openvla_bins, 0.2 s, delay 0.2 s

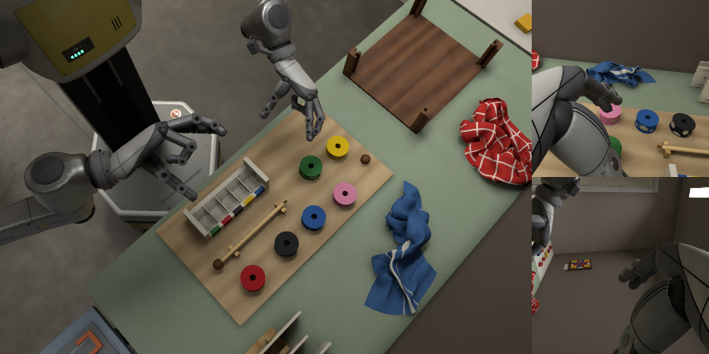R -108 -25 749, 88 34 34, 41 -90 -17, 104, tips 9 -10 133, 26 112 135, 6 113 135, -11 43 71. L 49 -122 1010, -26 82 51, -90 -40 18, 104, tips 9 10 133, 26 -112 135, 7 -113 135, -11 -43 72. Base. Camera 1093, 0 -35 -94

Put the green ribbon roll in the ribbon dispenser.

110 157 154 204 121 179 255 128 128 128 128 128 128 128 128 128 128 128 128 128 128 128 128 128 128 255 128 128 128 128 128 128 128 128 128 128 128 128 128 128 128
